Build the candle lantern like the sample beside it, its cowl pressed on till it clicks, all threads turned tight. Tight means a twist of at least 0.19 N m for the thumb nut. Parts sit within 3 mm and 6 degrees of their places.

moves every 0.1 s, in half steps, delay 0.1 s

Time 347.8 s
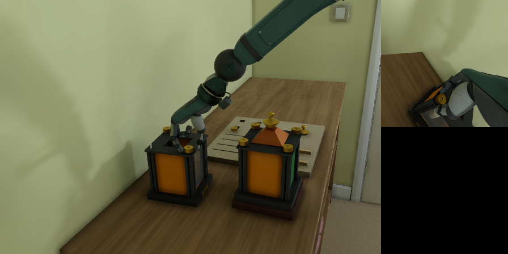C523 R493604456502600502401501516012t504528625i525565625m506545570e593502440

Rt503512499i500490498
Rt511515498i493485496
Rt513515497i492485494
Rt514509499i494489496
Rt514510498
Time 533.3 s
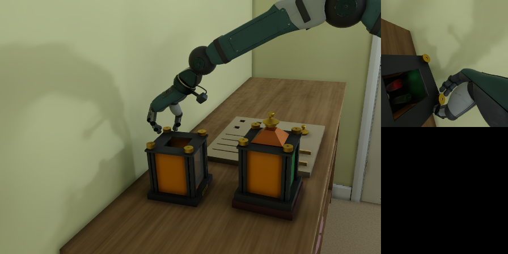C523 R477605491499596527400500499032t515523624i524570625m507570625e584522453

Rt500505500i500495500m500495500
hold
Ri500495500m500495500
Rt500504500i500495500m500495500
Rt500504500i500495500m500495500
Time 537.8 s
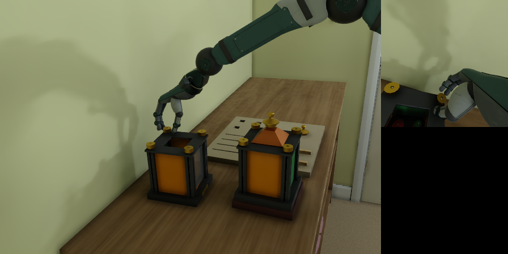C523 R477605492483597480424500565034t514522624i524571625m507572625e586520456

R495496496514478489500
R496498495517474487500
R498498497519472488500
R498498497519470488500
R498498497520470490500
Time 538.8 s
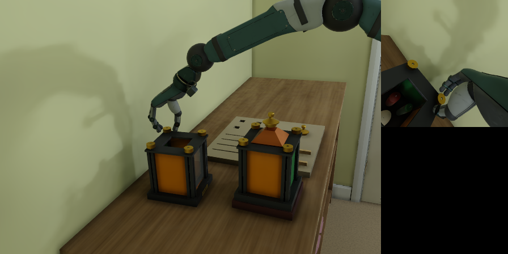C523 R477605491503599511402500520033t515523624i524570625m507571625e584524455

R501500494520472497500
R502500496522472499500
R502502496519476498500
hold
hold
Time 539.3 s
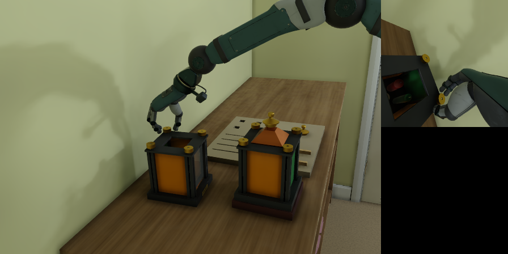C523 R477605491500596528400501498033t515523624i524570625m507571625e584522453

hold
Rt500504500i500495500m500495500
hold
Rt500504500i500495500m500495500
Rt500504500i500495500m500495500
Rt500504500i499500500m500495500
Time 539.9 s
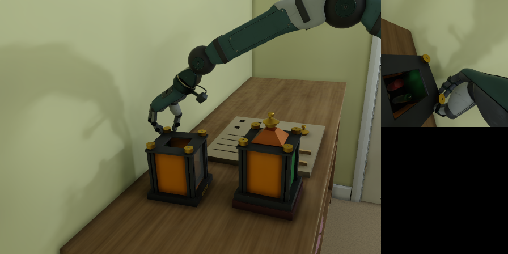C523 R477605491500596527400500499023t515527624i524566626m507565625e584522453

Rt500504500i500501500m500494500
Rt500504500m500500499
Rt501509497i500493498m499494497
Rt502522492i498486496m499488494
R500500500t504532485i497480493m499481491
R500500500498504501500i497480493m499483492
R500498500488514501500t503532486i497480493
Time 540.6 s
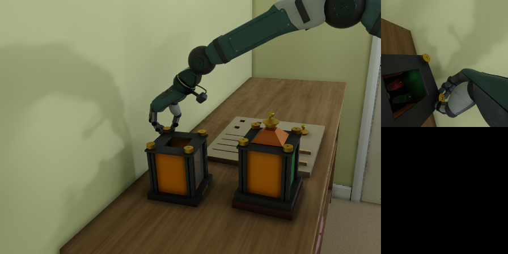C523 R477605491500596527400500499017t516532624i523565625m507562625e584522454

R498498501483522501500t503531486
R497498502478528501500i498480493
R500498503477530503500t504528488i499483494m500486494
R500498503478530504500t505525490i499485495m500488495
R500498503479530506500t505528488i498485495m500487495
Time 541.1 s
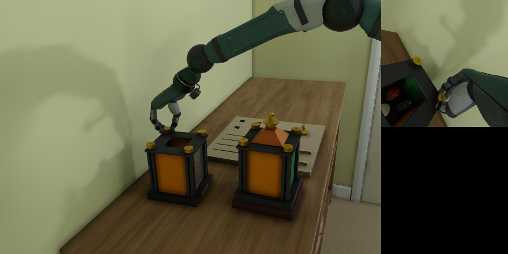C523 R477605491502599510402500521015t513532623i524562625m506561624e584524455

R501498502480530507500t507532485i497484494m499485493
R502498503480530507500
R502498503480530507500t510532486m499484493
R502498503480530510500t511531486
R502500503481530512500
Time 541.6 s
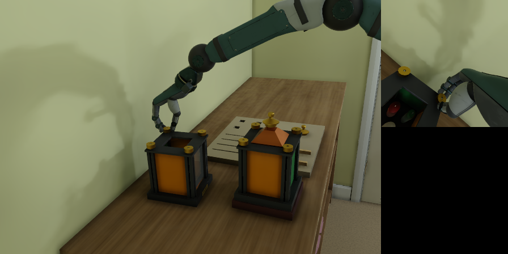C523 R477605491496600492411500546013t509533623i524561625m506562625e585523456

R502500503481530512500
R504500502483528513500t515531486m499482492
R504502502484524512500
hold
Rt517530486i496485494m500484492
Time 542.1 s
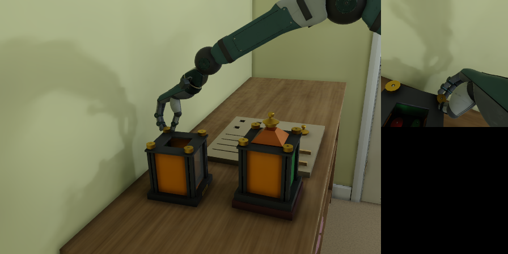C523 R477605492482596480425500566012t507534622i525561625m506561625e586520456

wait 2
Rt518530486i496483493
hold
R499500498500500500500
Rt519531485
hold
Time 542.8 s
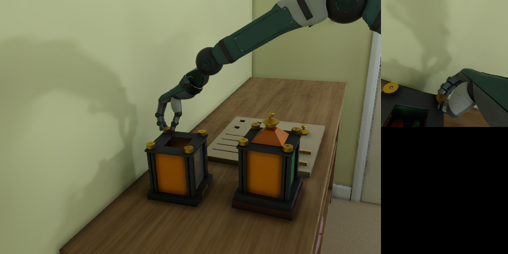C523 R478605492482596480425500566012t509534623i525561625m507561624e586520456

hold
R499500498t514523491i497487495m499489495
Rt504507499i499496499m499497499
Rt500499500i500501500m500501500
Rt500497500i500503500m500503500
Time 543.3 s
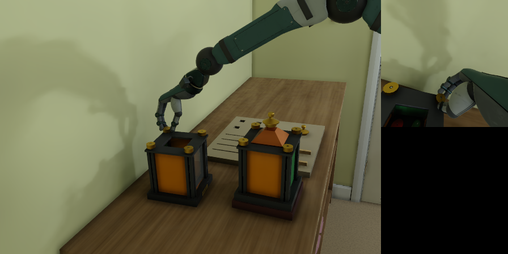C523 R477605492482596480425500566015t508532623i525562625m506562625e586520456

Rt501495500i500506500m501505500
Rt505490501i500509500m500509500
Rt507490501i499507500m500509500
Rt505495501i499503500m499504500
R501498502
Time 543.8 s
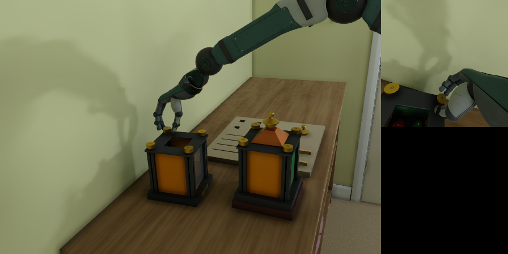C523 R477605492482596480425500566035t514522624i524571625m507572625e586520456

R500488500
R499478498t501501500
R501470494502498499500
R503470488503494498500
R509480473508484494500
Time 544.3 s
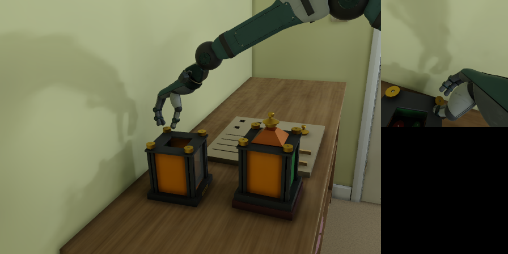C523 R478599491483597480424500565033t515523624i524571625m506571625e587517455

R515494461513476490500
R518498454516470488500
R518500451519468488500
R518500451517466489500
R519500453518466491500
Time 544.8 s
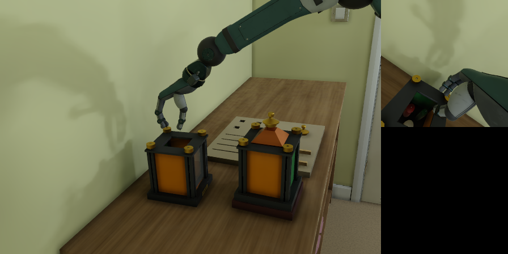C523 R483599480496600492409500542033t515523624i524571625m506571625e589511450

R518500451518466491500
R518500451518466494500
R518502451518466494500
R519500453519468495500
R521500451519468498500
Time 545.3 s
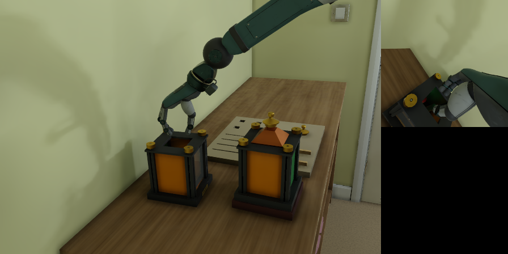C523 R488599468501600509401500513033t515523624i524571625m506571625e592505444

R520500450519466498500
R521502451519468498500
R519502455517470499500
R515500463514476502500
R511500472511484502500
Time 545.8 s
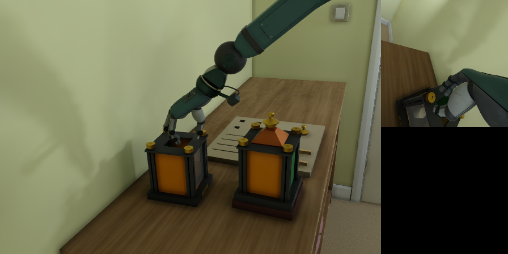C523 R493599457496597525401500485033t515523624i524571625m506571625e596499439

R505500486506492501500
R502500496
hold
hold
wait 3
R500512500i500499500
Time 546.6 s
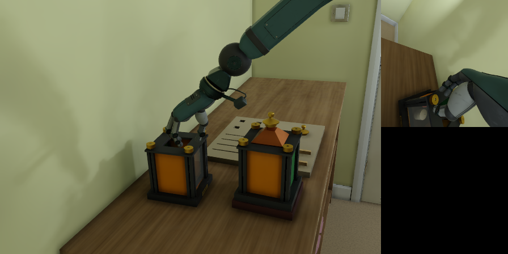C523 R494599456495596527402500482033t515523624i524571625m506571625e596498438

R499526498t501505499i499497499m500498499
R499530498t500499500i500499500m500501500
R500524500t501506499i499497499m500498499
R500514500t501512498i499494499m500495499
R500504500t501516496i499492498m500492498
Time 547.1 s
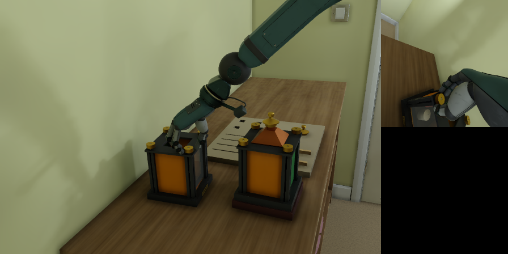C523 R494605456495596527402500482025t516528623i523567625m506569624e594501438

Rt499495501i501503501m500501501
Rt499494501i501504501m500499502
Rt500501500i500500501m500501501
Rt502518495i499491498m500492498
Rt503531488i498484495m500487494
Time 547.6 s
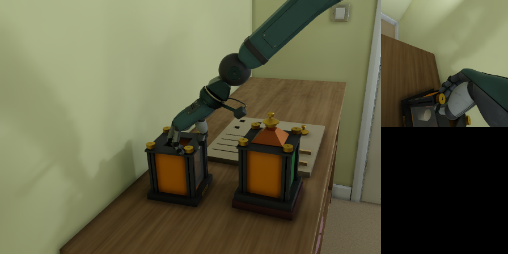C523 R494605456495596527402500482020t516530623i523565625m506565624e594501438

Rt499496501i500497500m500497501
Rt500506499i500497500m500497500
Rt501519494i499491498m499491497
Rt503533486i498486495m499487493
R500500500499502498500t503531486m499487493
R498500501492510499500t502532486i497483494m500484493
R497500502484522499500t502531486
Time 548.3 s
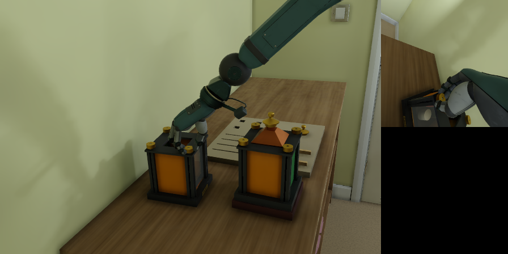C523 R494605456496596526401500483015t517533623i524562625m506563624e594501439

R496500505479528499500
R499500506479530499500i498485494
R499500506477530500500
R499500506478530501500
R500500507478530504500
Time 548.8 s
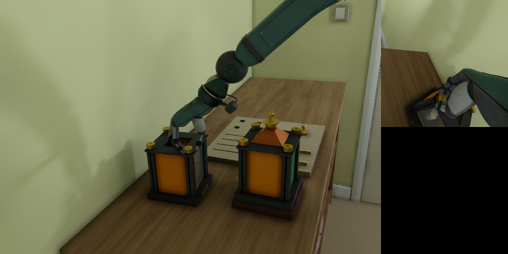C523 R493605455501600508400500508015t513532623i524560624m508563624e594502440

R500500507478532504500t507532485i498487495
R500500507478532504500
R502500506479532506500
R502500506479530509500t509533485i497488495
R503502508479530509500
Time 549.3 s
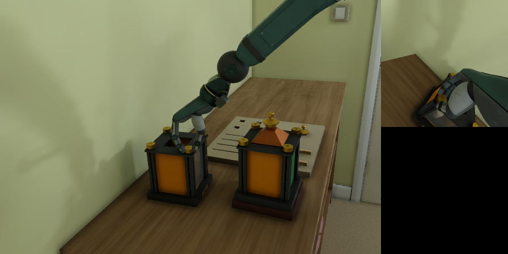C523 R493605456496599489406500535014t511533623i524559624m508564624e594501441

R503502508479530509500t511532485m497482492
R505502506482526509500
R504502505488518507500
hold
hold
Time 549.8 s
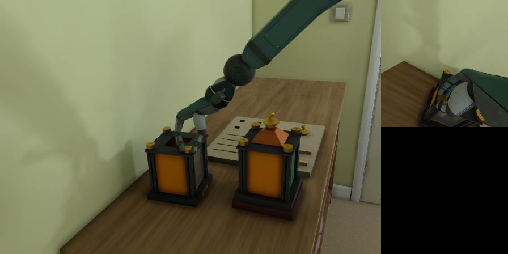C523 R493605456485596477415500553014t513533623i524560624m505564624e595500441

Rt508525490i498491497m500487495
Rt503509498i499497499m500495499
Rt500499500i500501500m500501500
Rt500497500i500503500m500503500
Rt500495500i500504500m500505500
Rt501492500i500508500m501508500
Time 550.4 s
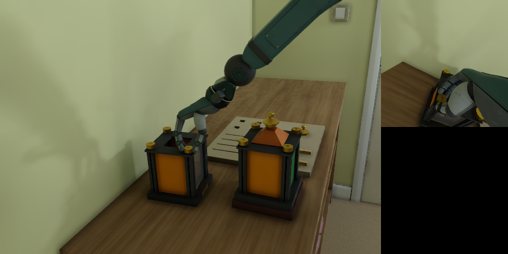C523 R493605456485596477416500554021t513529623i524563625m505566624e595500441

R501500502t502492501i499509500m501509501
Rt502496501i499506500m501508501
R500500500502498499500i500502500m501506501
R500500500509488496500
R499500498514480492500
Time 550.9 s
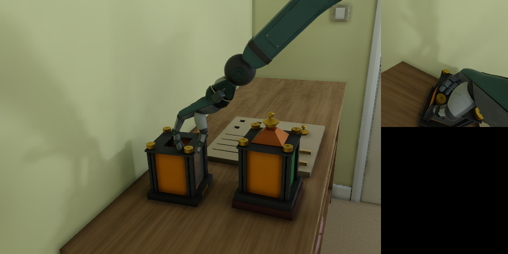C523 R494605456487597479414500551036t514523624i524571625m507576625e595500441

R499500498518474491500
R498498497520472490500m500500501
R498498497521470491500m500496500
R498498497520470493500m500494500
R499500496521470494500m500494500
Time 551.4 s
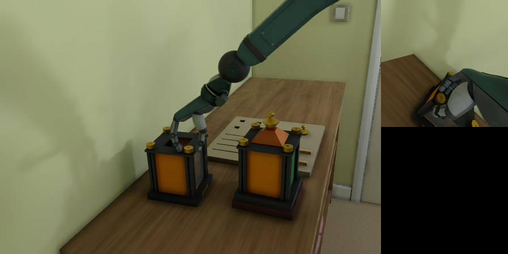C523 R494605457499600494404500527035t514523625i524571625m507574626e594501441

R499500496522470496500
R499500496522470496500
R499500496522470499500
R501500494522470499500
R501500494522470499500
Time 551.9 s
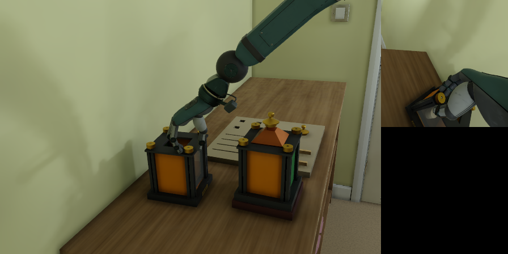C523 R494605456500599514400500500033t514523625i524571625m507571626e594501439

R502500496521472501500
R500502497520474503500
R500502497512484503500
R500502500506494501500
R500500500
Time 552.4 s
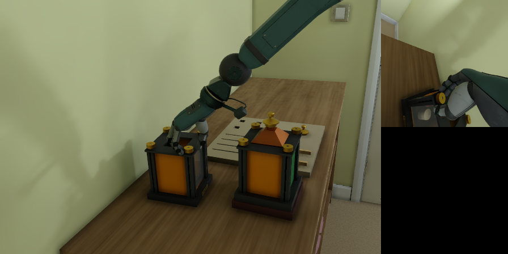C523 R494605456495596527402500482033t514523625i524571625m507571626e594501439

Rt501505500i500496501m500494500
hold
Rt500505500i500495500m500494500
Rt500505500i499493500m500494500
Rt500505500i499492500m500496500
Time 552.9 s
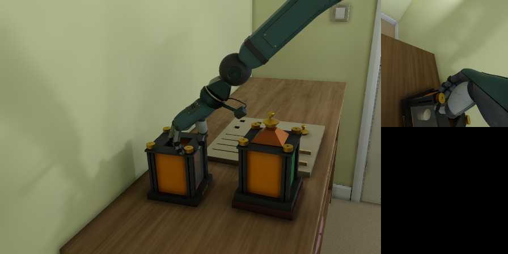C523 R494605456495596527402500482022t515529625i524567626m507564626e594501439

Rm500499499
Rt500499500i500491499
Rt501507498i499493498m499494498
Rt502521492i498487495m499487495
Rt504534485i497482492m499482492
R504502502499502498500t504536484i497480492m499482492
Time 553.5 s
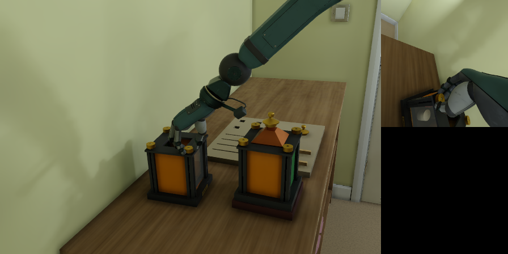C523 R493605456495596527402500482015t515532624i525562626m506562625e594501438

R502502503490512497500t504534484
R501502504483522498500m499482491
R499502506480526497500t505533484i495483493
R499500506479528499500
R500500507477530500500
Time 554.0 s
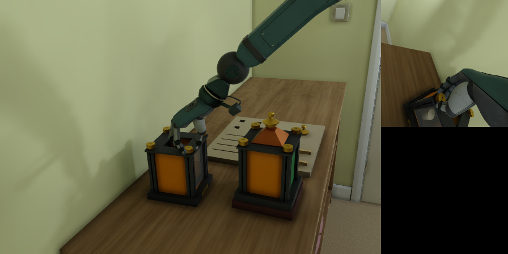C523 R494605456500599514400500500014t512533624i526560625m507562625e594501439

R500500507477532500500t508534484
R500500507478532501500
R502500509478532504500t511533484m498480491
R503500508479532506500
R503500508479530506500t513533484i495483493
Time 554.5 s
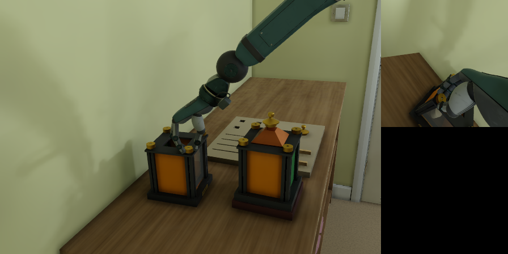C523 R493605456498600494404500528013t509533623i525560625m507563625e594501441

R504500505480530507500
R504502505479530509500t515533485i495482493
R505502506480530510500
R505502506482528509500t517533484
R504502505488518507500
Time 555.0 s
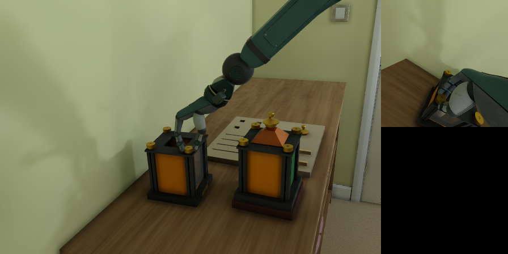C523 R494605456487597479414500551013t508534623i524561626m507563626e595500441

hold
Rt519533484i497481492
hold
hold
R500502500t519533484i495479491m499483492
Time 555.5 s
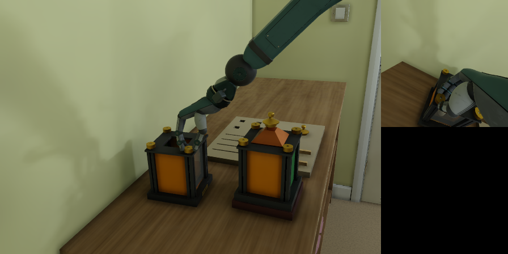C523 R494605457485596477415499553012t509534623i525562626m506560625e595500441

Rt514525490i496484494m499487494
Rt505509498i498494499m500496499
Rt500499500i501501500m501501500
Rt500497500i500503500m501503500
Rt501495500i500505499m500505500
Rt504490501i500509499m500511500
Rt507489501i499508499m500512501
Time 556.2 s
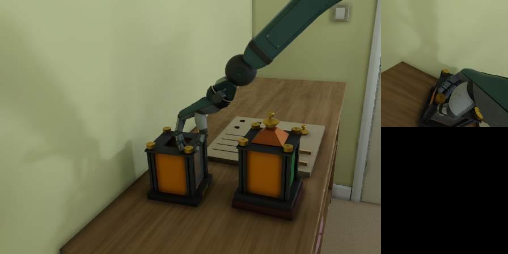C523 R494605457485596477416500554023t510528623i525567626m506565624e595500441

Rt505494501i499504500m501511501
Rm501508501
Rt501501500i499499500
R499500498i499499500
R499492498m500502501
